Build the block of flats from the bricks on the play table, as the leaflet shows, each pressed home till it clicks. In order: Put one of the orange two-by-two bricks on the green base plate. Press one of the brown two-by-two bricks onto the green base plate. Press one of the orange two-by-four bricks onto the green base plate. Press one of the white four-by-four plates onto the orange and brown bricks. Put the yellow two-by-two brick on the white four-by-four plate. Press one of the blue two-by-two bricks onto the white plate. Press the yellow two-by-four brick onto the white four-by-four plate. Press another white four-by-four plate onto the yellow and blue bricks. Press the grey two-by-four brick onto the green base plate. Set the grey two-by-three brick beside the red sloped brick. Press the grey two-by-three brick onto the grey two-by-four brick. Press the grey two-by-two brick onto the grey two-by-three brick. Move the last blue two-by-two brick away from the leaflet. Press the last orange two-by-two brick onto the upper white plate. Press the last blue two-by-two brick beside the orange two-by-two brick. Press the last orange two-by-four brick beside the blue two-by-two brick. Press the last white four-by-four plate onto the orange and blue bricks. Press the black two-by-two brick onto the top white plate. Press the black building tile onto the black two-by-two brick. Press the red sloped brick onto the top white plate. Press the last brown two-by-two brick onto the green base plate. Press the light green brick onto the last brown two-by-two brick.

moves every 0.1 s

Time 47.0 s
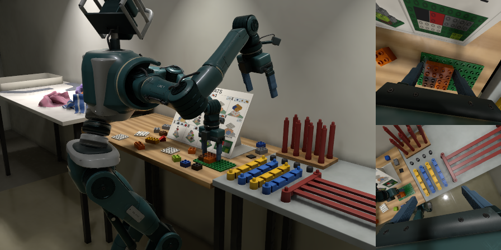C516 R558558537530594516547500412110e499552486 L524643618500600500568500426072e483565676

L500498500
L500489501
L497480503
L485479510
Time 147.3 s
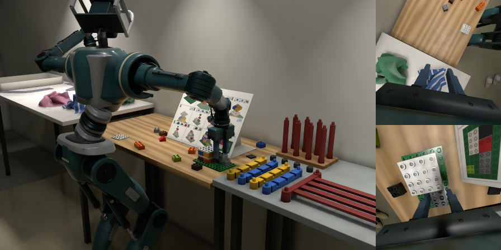C516 R533639608500600500576500565040e509554543 L373569771529594482446500416040e316554731

R500494500
R500482500
R495472505
R486469514500499500500
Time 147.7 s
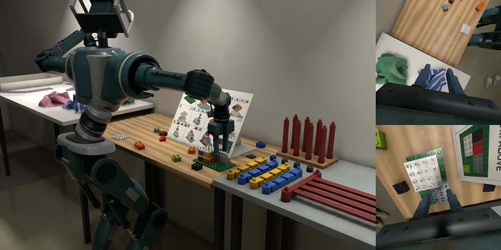C516 R533634608500600500576500565040e508552542 L373569771529594482446500416040e316554731

R478471524500497500513
R471476532500493500500
R466481536500490500500
R465484537500489500500e526512528
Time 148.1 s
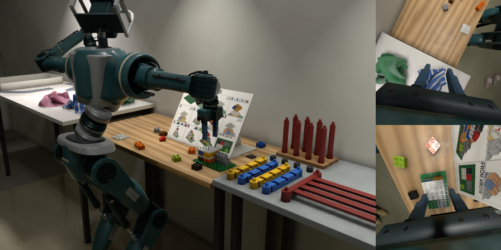C516 R521621621501600500569500572053e513555547 L373569771529594482446500416040e316554730

R465487538500487501500e528510538
R464489539500486501500e529510544
R464492539500485500500e527514552
R464493540500483500500e525515558
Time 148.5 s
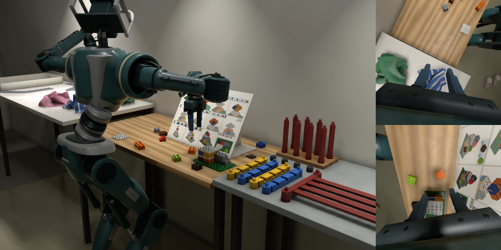C516 R506616638501600500553500585053e525560566 L373569771529594482446500416040e316554730

R465495540500482501500e520512563
R465497541500482501500e515510566
R466500542501483500500e509509566
R468503544501484500500e502509567
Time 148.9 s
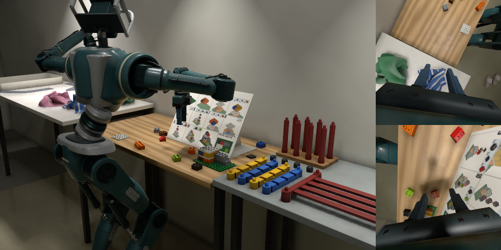C516 R492615653500600499532501595053e532565594 L373569771529594482446500416040e316554730

R470505544500485501500e496508564
R471507545500486501500
R473509546501488500500
R475510547501489500500
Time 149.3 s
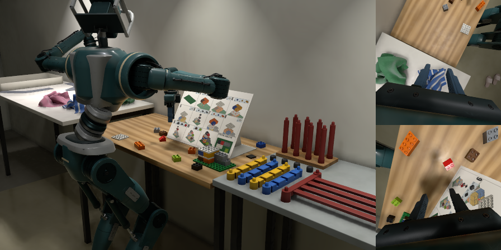C516 R478618675500600499509500600053e529569620 L373569771529594482446500416040e316554731

R476512547501492500500
R477513548501496500500
R479514548501498500500
R480515548
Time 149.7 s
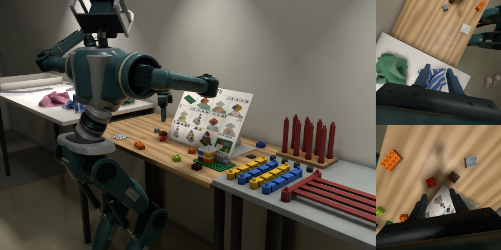C516 R469623695500600500501500600053e519572640 L373569771529594482446500416040e316554731

R481516548
R481516547
R483515543
R487512536
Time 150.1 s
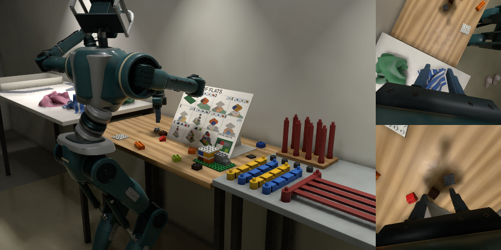C516 R460630715500600499500501600053e505574655 L373569771529594482446500416040e316554731

R492510525
R497510513
R500508504
R501504501
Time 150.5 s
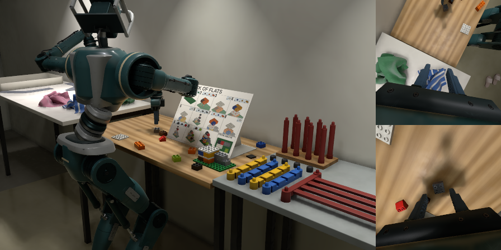C516 R458633722500600500501500600053e500575660 L373569771529594482446500416040e316554731

hold
hold
hold
hold
R499513501
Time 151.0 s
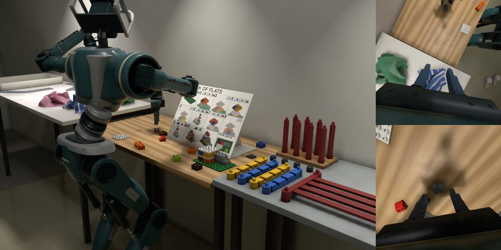C516 R458634722500600500501500600053e500575659 L373569771529594482446500416040e316554730

R498525501500501500500
R498526501
R499519500
R500512500
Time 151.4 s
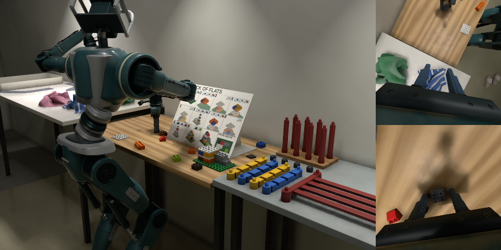C516 R458644722500600500502500600053e498580659 L373569771529594482446500416040e316554730

R500507500
R500503500
R500501500
hold
R500500500500500500460
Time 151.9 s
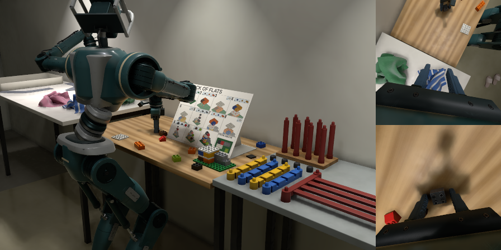C516 R458645722500600500502500600053e497581659 L373569771529594482446500416040e316554730

R500500500500500500460
R500500500500500500460
R500500500500500500460
hold
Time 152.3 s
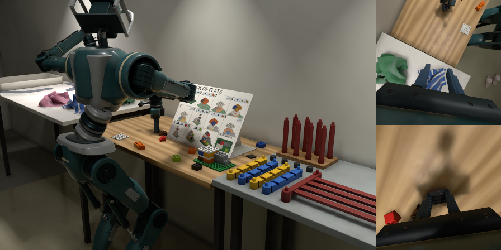C516 R458645722500600500502500600031e497581659 L373569771529594482446500416040e316554730

hold
R500494500
R500484500
R501475496
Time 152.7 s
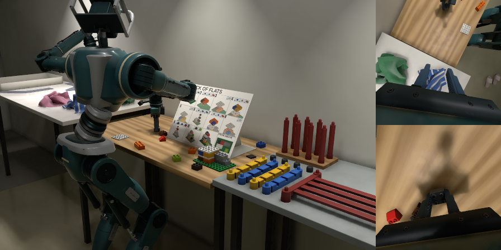C516 R458642722500600500502500600030e498579659 L373569771529594482446500416040e316554731

R502470488499501500500
R505470476499504500500
R508475462500507501500
R511482453500509501500
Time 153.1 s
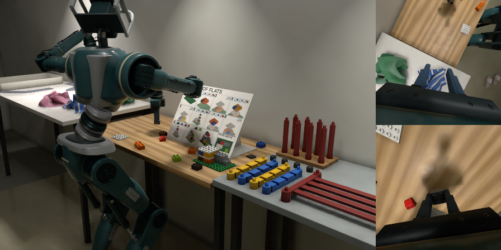C516 R459631715500600500506500600030e507575654 L373569772529594482446500416040e316554730

R514487450499511500500
R517489450499513500500
R520489451499515500500
R524487453499516500500
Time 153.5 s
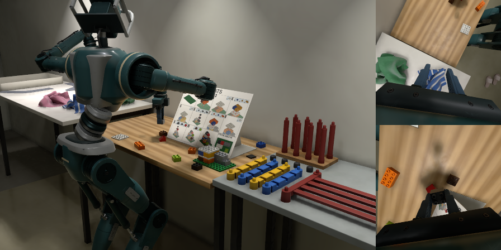C516 R467625692500600501525499597030e520575638 L373569771529594482446500416040e316554730

R528486456499517500500
R531487459499517500500e523489452
R535488460499518500500
R537490461499517501500
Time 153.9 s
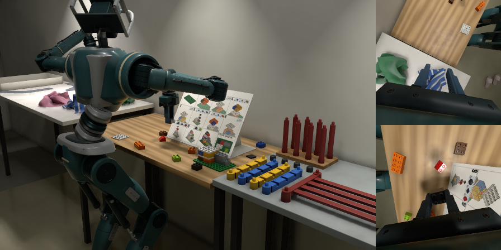C516 R480619674500600501549499587030e529571617 L373569771529594482446500416040e316554730

R537493462499516500500
R537496461499515500500
R537498460499514500500
R536501459499512500500
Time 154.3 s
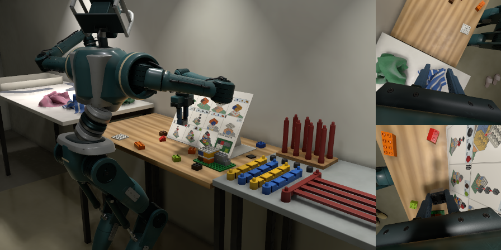C516 R495617657500600500567500574030e532567591 L373569771529594482446500416040e316554730

R535503460500511500500
R534505459500508500500
R533507459500505499500
R533508459
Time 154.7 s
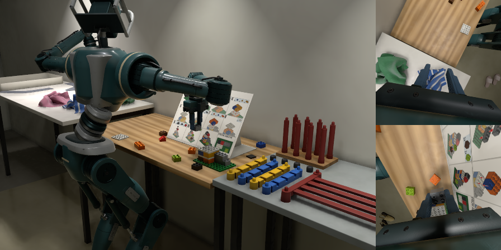C516 R508618641499600500575500566030e525563565 L373569771529594482446500416040e316554730

R532509459
R532510459499500500500
R532512458
R529512461
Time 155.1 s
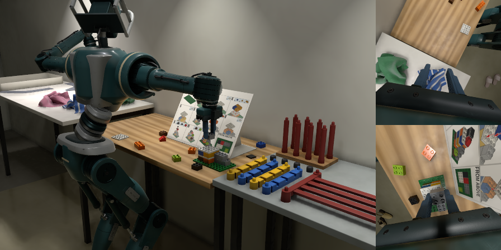C516 R524623621500600500576500565030e514556548 L373569771529594482446500416040e316554730

R526512465
R520512473
R513511482
R507510490
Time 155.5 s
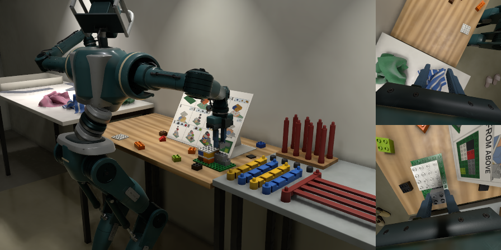C516 R532628610500600500576500565030e508552542 L373569771529594482446500416040e316554730

R502508496
R500506500
R500504501
hold
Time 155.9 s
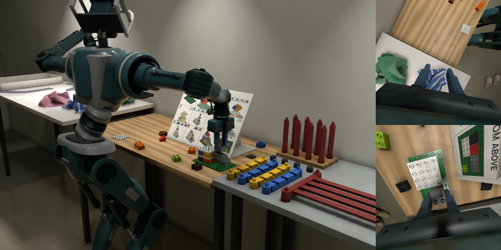C516 R533631608500600500576500565030e508552542 L373569771529594482446500416040e316554730

hold
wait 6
R498502502
R496504504
R497505503
